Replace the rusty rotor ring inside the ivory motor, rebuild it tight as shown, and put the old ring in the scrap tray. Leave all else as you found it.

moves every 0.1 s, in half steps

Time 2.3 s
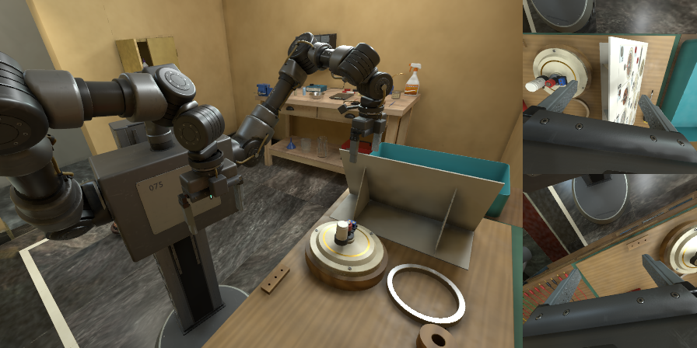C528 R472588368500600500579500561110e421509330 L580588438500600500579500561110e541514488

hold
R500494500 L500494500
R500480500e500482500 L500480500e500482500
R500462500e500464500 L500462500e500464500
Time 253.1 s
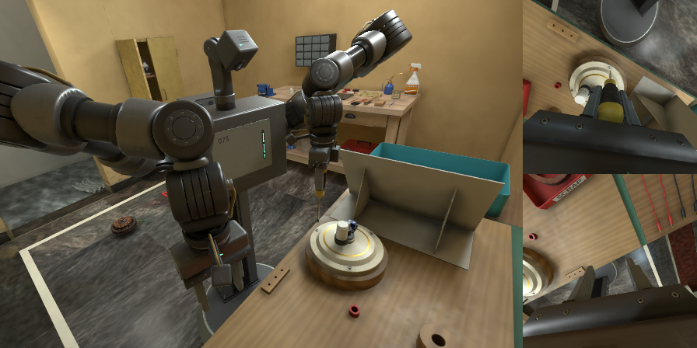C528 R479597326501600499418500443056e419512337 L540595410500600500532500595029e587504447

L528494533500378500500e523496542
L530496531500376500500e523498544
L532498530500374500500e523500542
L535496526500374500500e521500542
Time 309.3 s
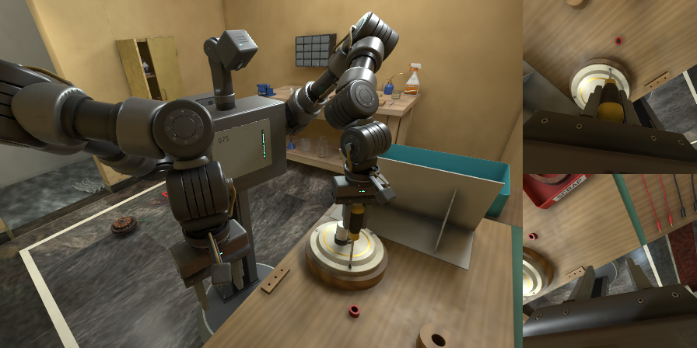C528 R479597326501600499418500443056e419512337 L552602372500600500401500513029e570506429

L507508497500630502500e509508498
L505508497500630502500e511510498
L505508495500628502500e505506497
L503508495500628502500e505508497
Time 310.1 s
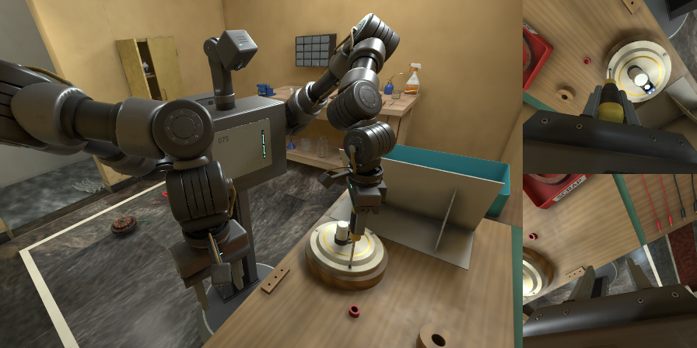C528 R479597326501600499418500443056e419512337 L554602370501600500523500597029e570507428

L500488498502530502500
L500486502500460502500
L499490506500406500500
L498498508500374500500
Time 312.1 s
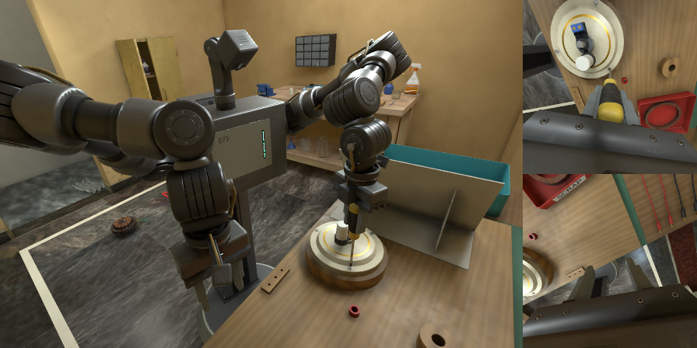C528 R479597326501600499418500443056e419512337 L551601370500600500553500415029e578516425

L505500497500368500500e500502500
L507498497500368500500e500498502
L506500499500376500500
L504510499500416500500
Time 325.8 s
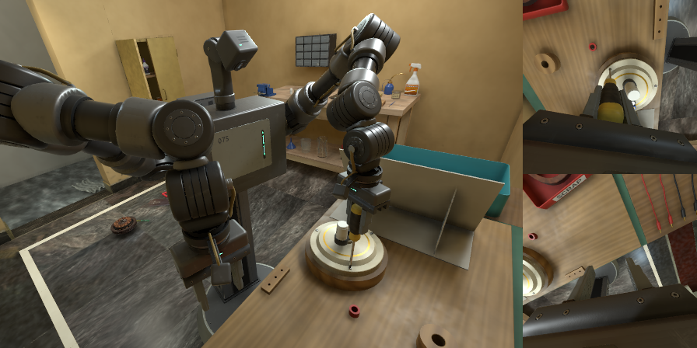C528 R479597326501600499418500443056e419512337 L554603371501600500464500593029e571507428

L502508492500628502500e505508495
L499506494500620502500e501506496
L499496496500582500500
L498488498500530500500
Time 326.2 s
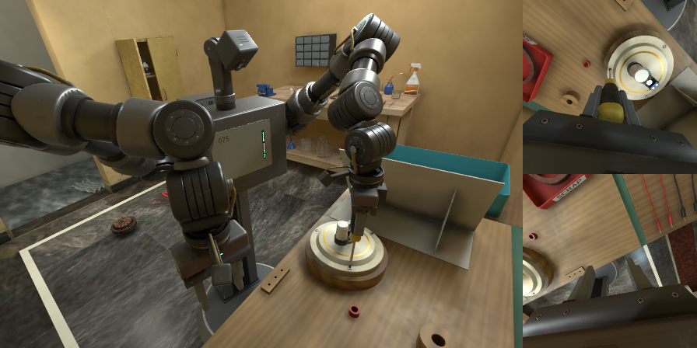C528 R479597326501600499418500443056e419512337 L554603370501600500529500596029e570507428

L500486502500460502500
L499490506500404502500
L500498508500376500500
L499500506500370500500
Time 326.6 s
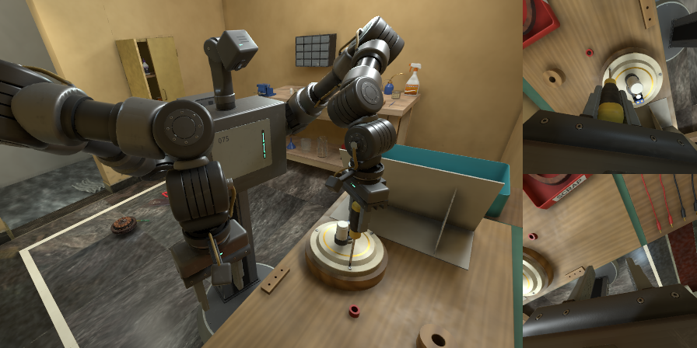C528 R479597326501600499418500443056e419512337 L554601371500600500467500595029e574508429

L497500505500370500500
L493500505500368500500
L493500505500368500500
L493500503500368500500e508514493
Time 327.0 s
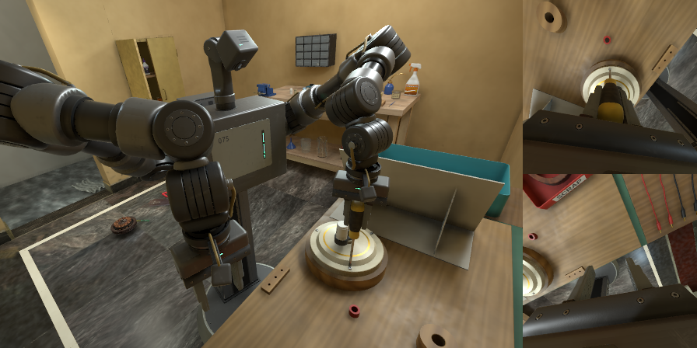C528 R479597326501600499418500443056e419512337 L553601372500600500406500534029e578513427

L494500499500370500500
L492500498500368500500e504512493
L492500498500368500500e506518491
L495498497500366500500e497506493
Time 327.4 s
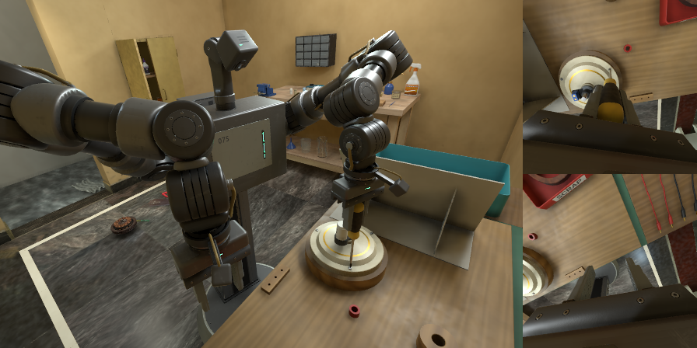C528 R479597326501600499418500443056e419512337 L551601372500600500415500448029e579516426

L495500495500368500500e497504493
L497500495500368500500e493496496
L497500495500368500500e495502495
L499498494500368500500e495500497
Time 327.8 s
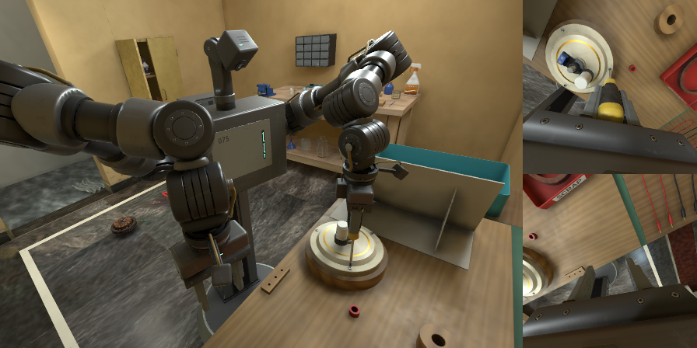C528 R479597326501600499418500443056e419512337 L551601371500600500488500401029e578516425

L502498492500368500500e497502495
L503500495500366500500e497498497
L505500497500368500500e498502498
L505500497500368500500e498500500
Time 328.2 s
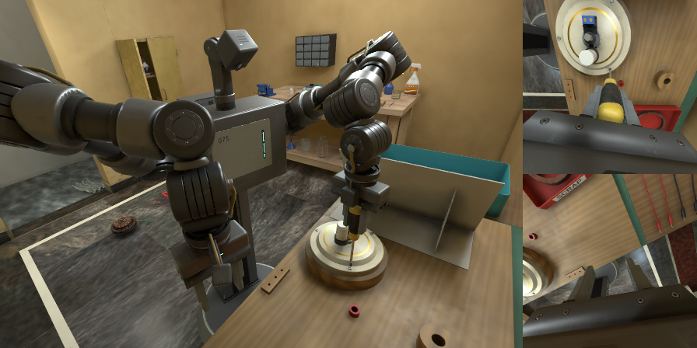C528 R479597326501600499418500443056e419512337 L552601369500600500570500429029e578516424

L507498497500368500500e502502500
L507500497500378500500
L504510499500420500500
L502520500500468500500
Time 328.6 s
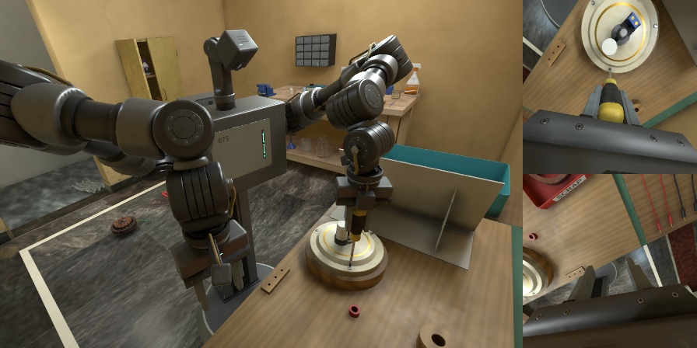C528 R479597326501600499418500443056e419512337 L553602369500600500599500490029e579518424

L498516500500518500500e500502498
L498508502500552500500e493490503
L495508503500586500500e489486504
L495508503500610500500
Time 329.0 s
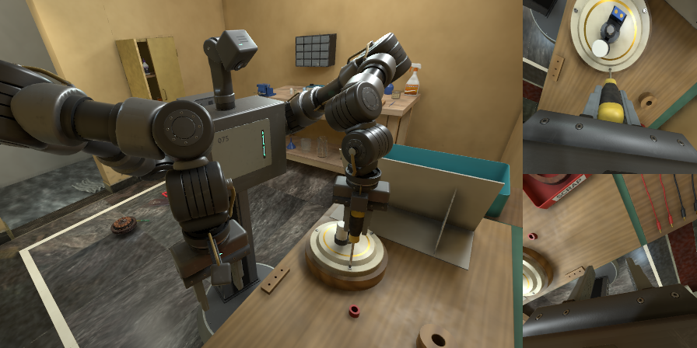C528 R479597326501600499418500443056e419512337 L552603369500600500588500452029e578517424

L495508503500624500500
L495508505502628500500
L497508505500628500500
L499508506500628500500
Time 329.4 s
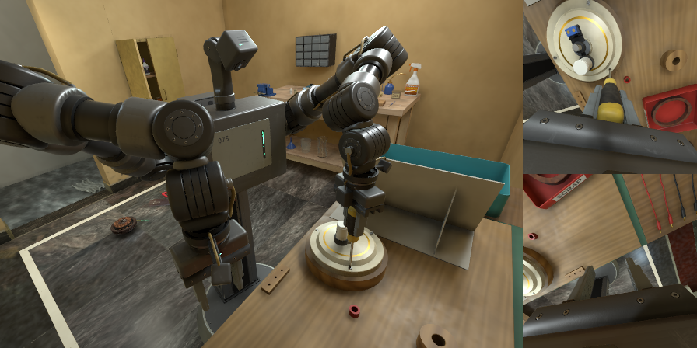C528 R479597326501600499418500443056e419512337 L551603370500600500523500403029e576514425

L501508506500626500500
L501508506500628500500e482478506
L503508507500628500500e480476508
L503508505500628500500
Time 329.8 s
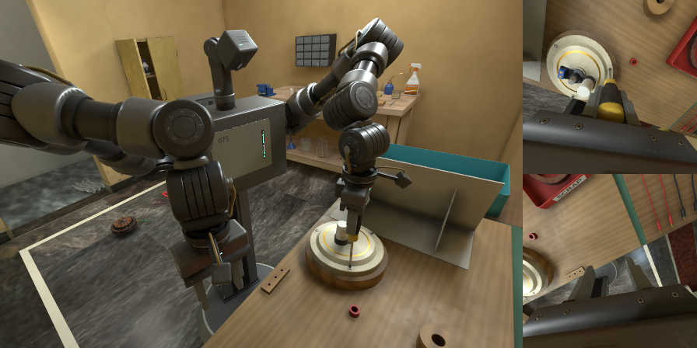C528 R479597326501600499418500443056e419512337 L551603371500600500442500419029e573509427

L505508503500628500500
L505508503500628500500
L506508501500628500500e495494503
L506508501500628500500e504502501
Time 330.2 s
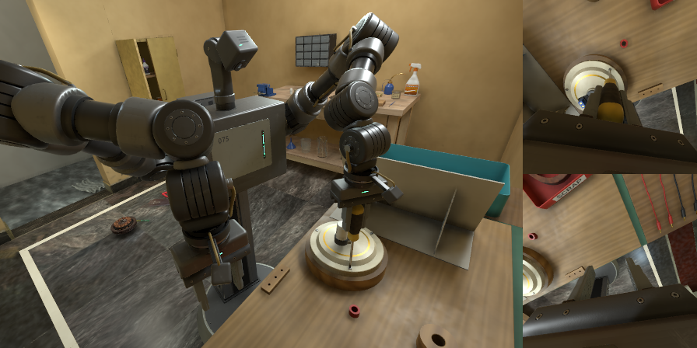C528 R479597326501600499418500443056e419512337 L552603372500600500400500491029e570506428

L506508499500628500500e506504499
L509508498500628502500e511506498
L507508495500628502500e504504499
L505508495500628502500e507508497
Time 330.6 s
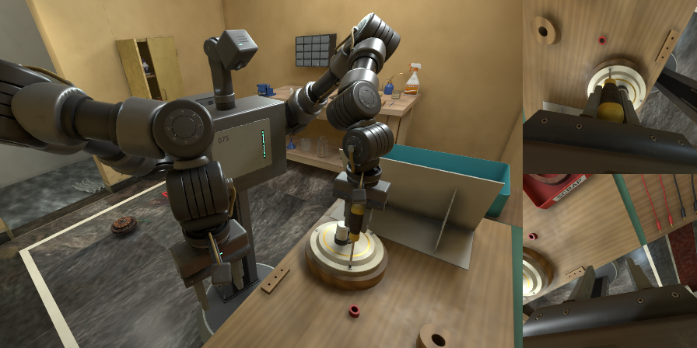C528 R479597326501600499418500443056e419512337 L553603372500600500427500568029e571506428

L503508495500628500500e503506497
L503508495500630500500e505508495
L502508492500630502500e505508495
L501508494500622502500e503508495
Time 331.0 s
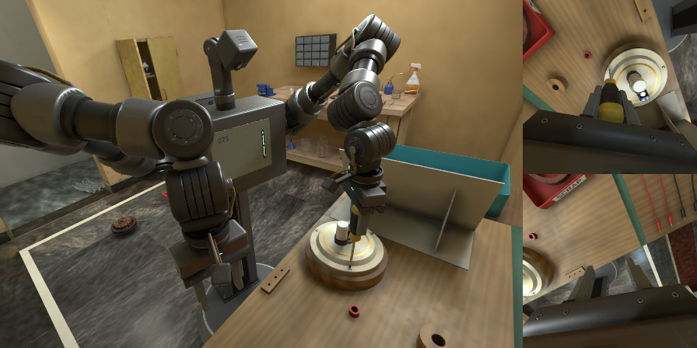C528 R479597326501600499418500443056e419512337 L554603371501600500502500600029e571507428

L501508496500584502500e501506496
Le502504498
L498508500500514500500
hold
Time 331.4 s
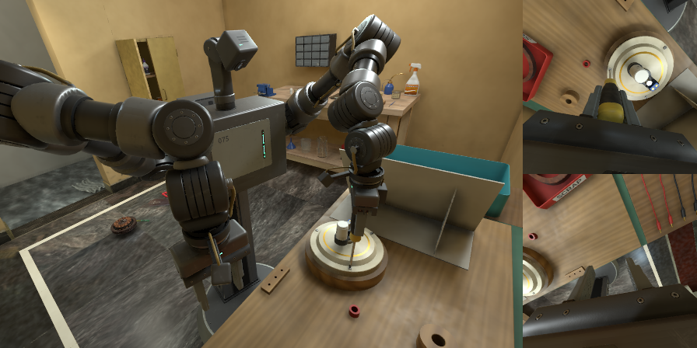C528 R479597326501600499418500443056e419512337 L554603370501600500526500597029e571507428

hold
L500508500500498502500
L502506500500490502500
L502502500500490502500
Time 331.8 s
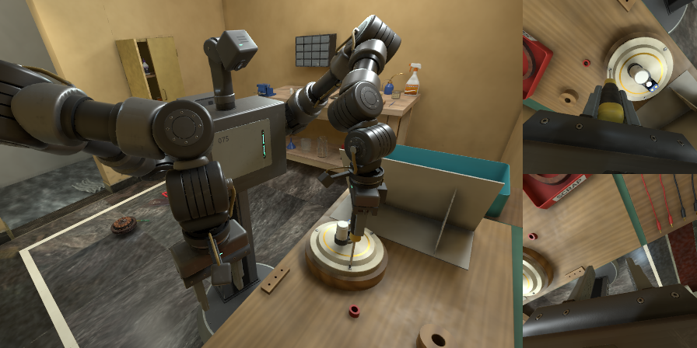C528 R479597326501600499418500443056e419512337 L554603371500600500522500598029e571507428

L500496500
L500488500500498500500
L498480500
L498482500
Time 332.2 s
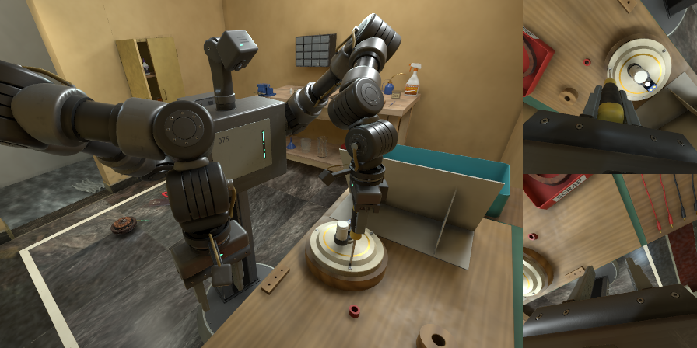C528 R479597326501600499418500443056e419512337 L554601370500600500520500598029e571507429

hold
hold
hold
R511482525507466485500 L498460500496492507500
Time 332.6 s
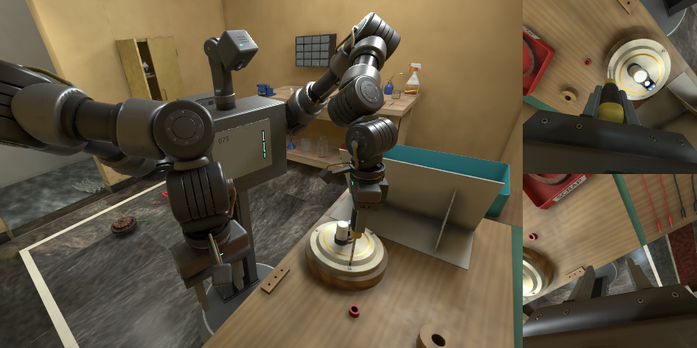C528 R479597326501600500418501442056e419512337 L554600370500600500520500598029e571506429

R521460554515432471500 L486422499493480515500
R527444572516408456500 L449406497485464529500
R526440577511404449500e416518502 L406420498481452541500
R528440576504404444500e416524502 L376444495480444551500
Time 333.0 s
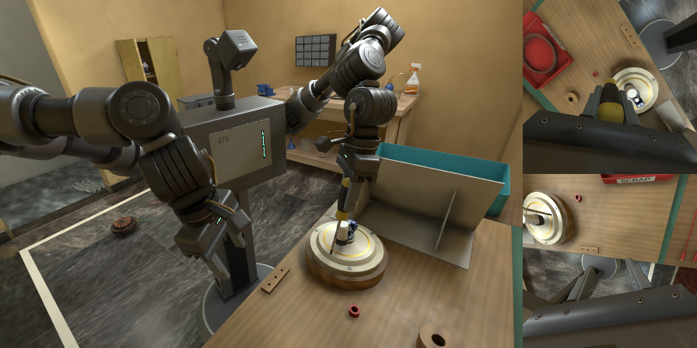C528 R484587340526595516469524408056e406514337 L542583370481597487493512599029e578503438

R531440574499408440500e422532499 L364464492483444556500
R531440572494410435500e427542496 L358474493488446561500
R527440572488416434500 L358476493492450562500
R524442567484426435500 L376478497496458556500
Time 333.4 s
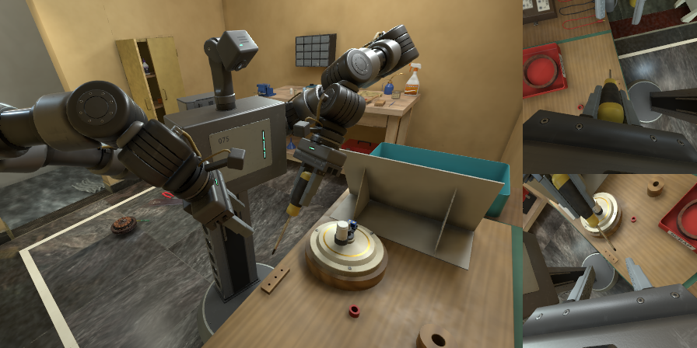C528 R491575354549581533535516408056e392520337 L515578368453583468454508589029e589513439

R523452561484438441500 L402480499498468547500
R528486547490462461500 L443488500500482529500
R535524536498484483500 L478496499
R541544530 L496500499499498504500
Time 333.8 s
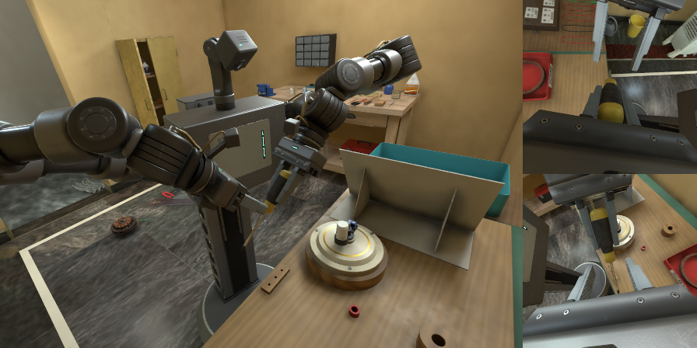C528 R496574362558571540557500418056e389526335 L505576368444574462444500583029e592519436

R541548528e547502482 L500500500500500502500
R536540524e542500485
R524532520e533500489
R514518511
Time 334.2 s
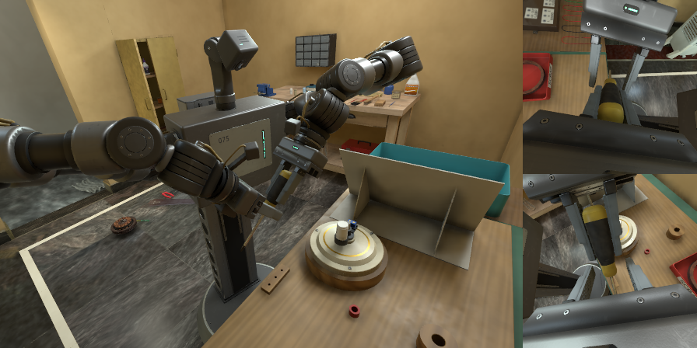C528 R503582367558571541557500418056e398526332 L505576368444574462444499583029e592519436

R503506505500500500460
R500500500500500500460
R500498500500500500460
R500500500500500500461
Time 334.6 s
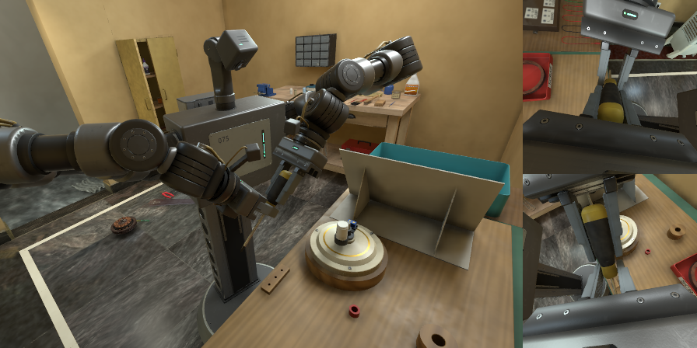C528 R503582367558571541557501418024e398526332 L505576368444574462444500583029e592519436

hold
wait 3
L500500502500500500527
hold
hold
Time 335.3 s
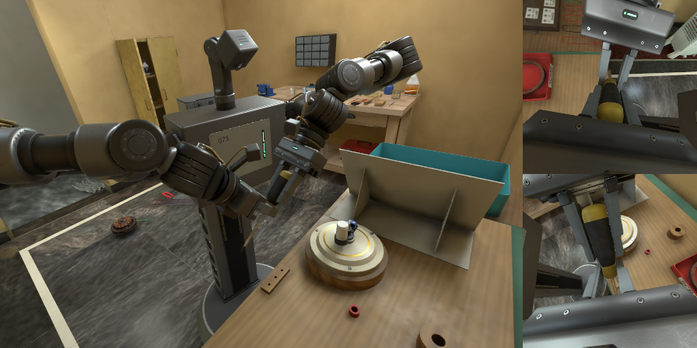C528 R503582367558571541557500418023e398527331 L505576368444574462444500583038e592519436

hold
hold
hold
L509488506
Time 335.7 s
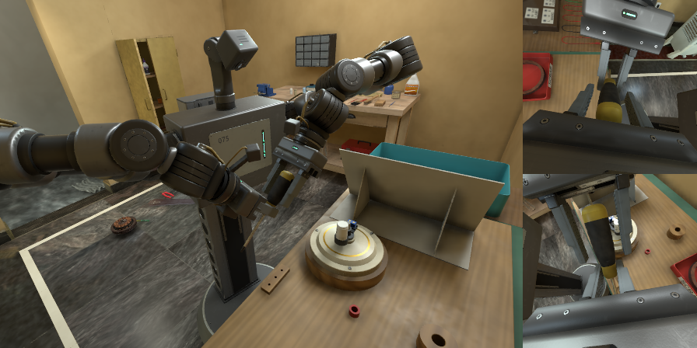C528 R503582367558571541557500418023e398527331 L505576368444574462444500583056e592519436

L525470518498500502500e516486536
L543448530497500503500e529480562
L553434538497500503500
R502498502512518509500 L553434538497500503500
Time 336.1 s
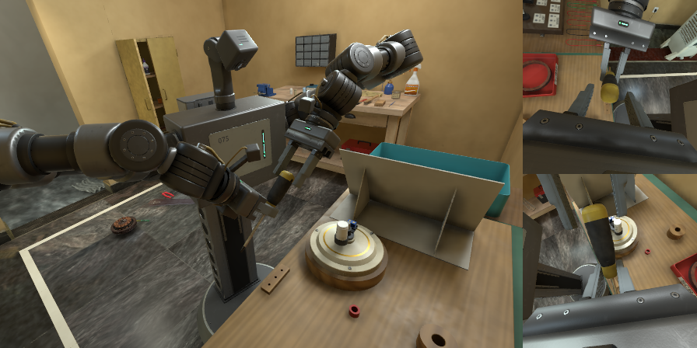C528 R503582367558571541556501417023e398527331 L513566374443572461444500583056e597516446

R500498502537548527500 L543446530497500503500
R500500500559572540500 L526472510514484511500
R498502498568582546500e500502500 L509500486541454528500
R498502498569584548500 L497520469562430543500
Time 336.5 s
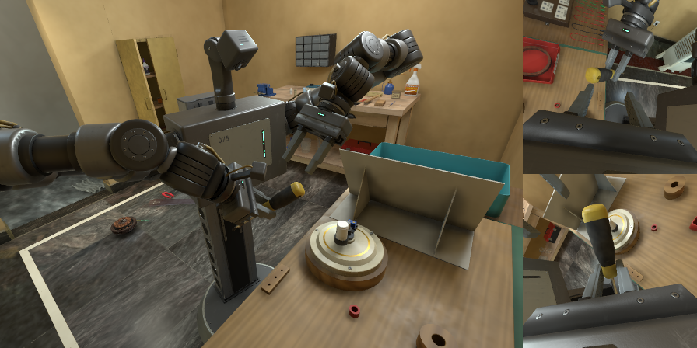C528 R503582367558571540508544411023e398527331 L518562375441571461430480569056e600516452

R500500498569584550500 L492528461571420549500
R500500500567582548500 L492528461574418547500
R502498500564580545500e500500500 L492528461574418547500e492528455
R500498502550562534500 L492528463572420545500
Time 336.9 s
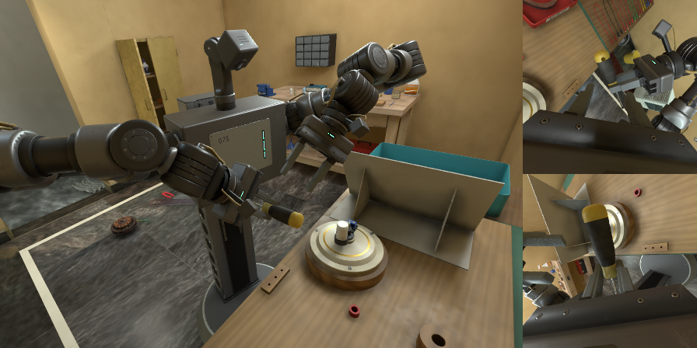C528 R503582367558571540449570450023e398528331 L516567367439571464423436503056e599522443

R500498502527532518500 L491526465569424542500
L495520474552442532500
L499510487529470517500
L500502498
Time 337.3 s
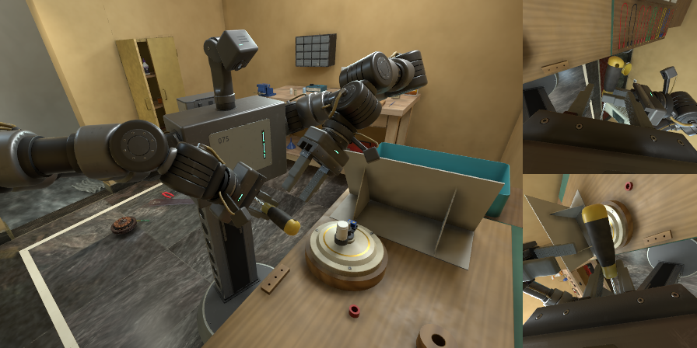C528 R503582367558571540442571460023e399528331 L516571363438571466442430460056e598528437

hold
L500498502498500500500
hold
L500500500
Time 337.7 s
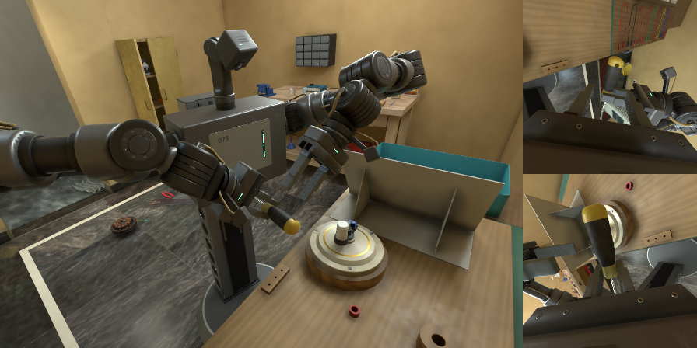C528 R503582367558571540442571460023e399528331 L515570363438571465442429460056e598527437

L497504497
L484518490
L468536479
L461544473
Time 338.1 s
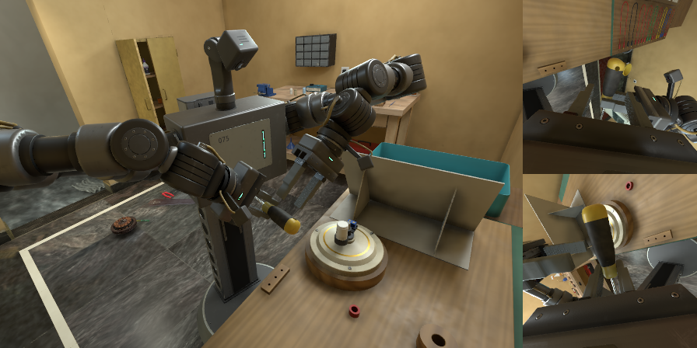C528 R503582367558571540442571460023e399528331 L511575361438571465442429460056e597529434

R498500498 L463542473
L468536479
L475526484
L485516493
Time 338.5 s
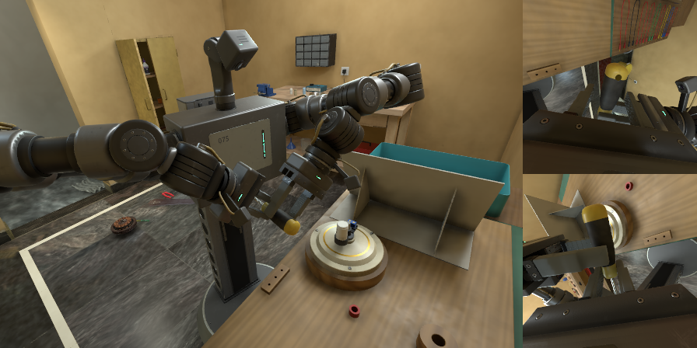C528 R503582367558571540442571460023e398528331 L505581356438571465442429460056e593533427

hold
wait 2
L502498500500500500460
L500498500500500500460
L500500500500500500460
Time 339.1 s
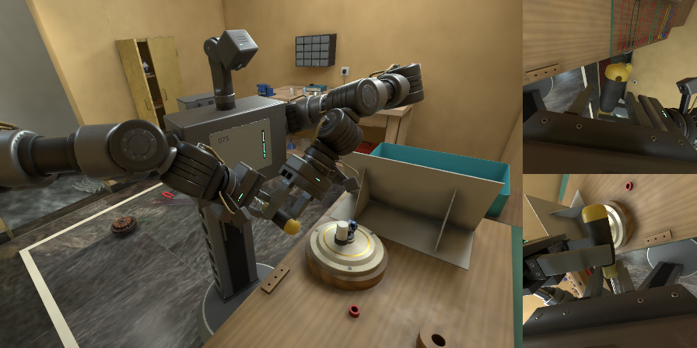C528 R503582367558571540442571460023e398528331 L505582356438571465442429460056e592534426

hold
L500500502500500500460
L500500500500500500490
L500500500500500500490
L500500500500500500490
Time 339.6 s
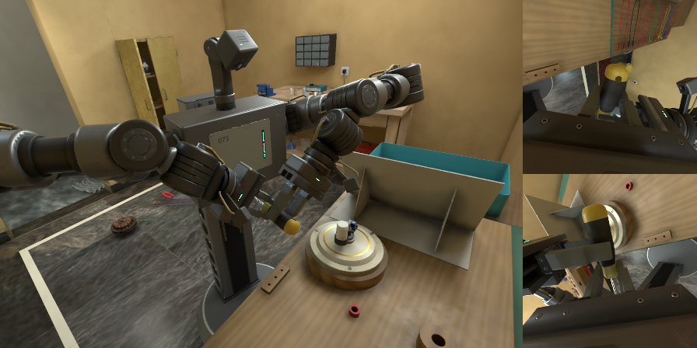C528 R503582367558571540442571460023e398528331 L505582356438571465442429460033e592534426

hold
hold
hold
hold
R500498500500500500533
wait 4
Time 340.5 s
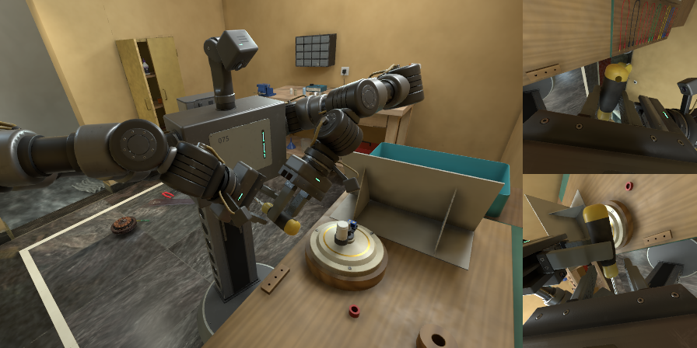C528 R503582367558571540442571460056e398528331 L505582356438571465442429460033e592534426

hold
R489488493
R469464481
R450438466
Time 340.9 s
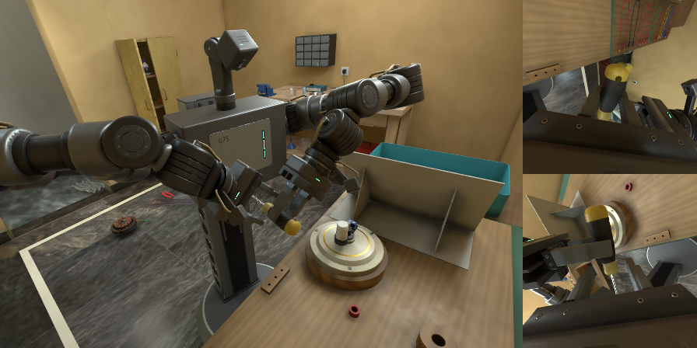C528 R501579365558571540442571460056e395528332 L506582356438571465442429460033e592534426

R436424457e427490533 L498498502
R438426457 L517496514e512490519
R449436464 L554490535503498497500
R468456477 L594486556508496493500
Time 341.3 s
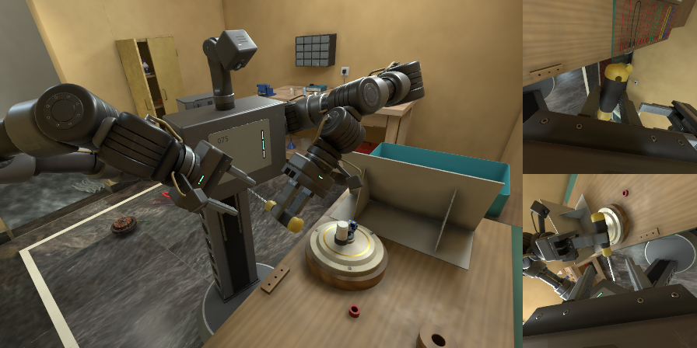C528 R489565357559570540442571460056e383526338 L509581359439571465441430459033e595532430

R486478491 L619484574513496487500
L629484582518494482500
L631482583519492478500
R498500500 L629484582521492478500e522454593
